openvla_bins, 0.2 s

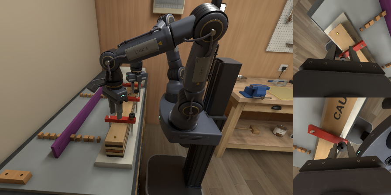R -66 -41 873, -4 88 47, 89 -18 43, 31. L -129 66 586, -5 88 47, -69 -37 62, 42. Base. Camera 590, 4 -88 -47

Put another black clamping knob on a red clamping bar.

130 132 126 128 128 128 1 128 128 128 128 128 128 98 128 128 128
